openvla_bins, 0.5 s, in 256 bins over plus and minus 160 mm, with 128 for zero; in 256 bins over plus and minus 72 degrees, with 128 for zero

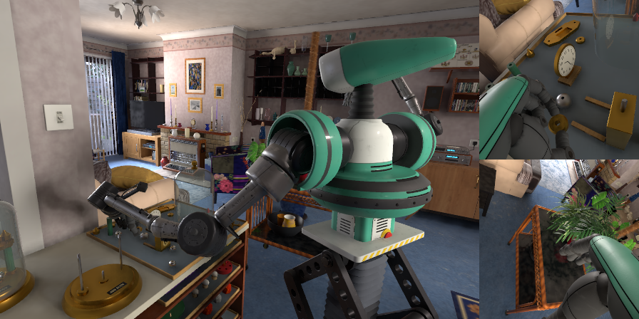R 534 -256 1214, -3 97 23, -47 -21 86, 96, tips 15 -12 123, 21 106 124, 4 106 125, -13 107 122, -28 104 102. L -343 246 900, 30 90 33, 33 22 -92, 11, tips 18 -28 106, 18 -63 108, 6 -44 67, -10 -41 60, -21 -40 54. Base. Camera 1332, 4 -97 -22

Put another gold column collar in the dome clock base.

128 128 128 128 128 128 255 128 128 128 128 128 128 128 128 128 128 128 128 128 128 128 151 95 52 130 109 125 0 128 126 128 129 131 127 128 128 125 128 127 126 127 127 125 128 128 128
